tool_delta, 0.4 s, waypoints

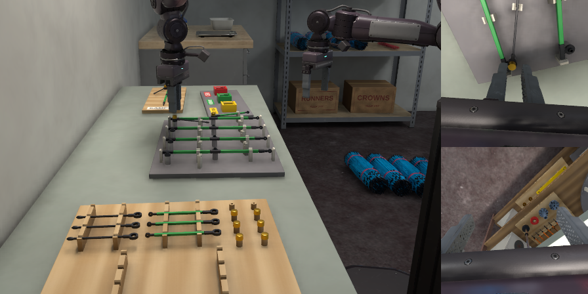R 295 331 1404, 0 100 0, -63 0 -78, 110. L -126 335 1227, 0 100 0, -31 0 -95, 18. Base. Camera 412, 0 35 94, 100 0 0

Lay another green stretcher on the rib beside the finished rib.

R500501500500500500500 L560626493500500488500 B500500500
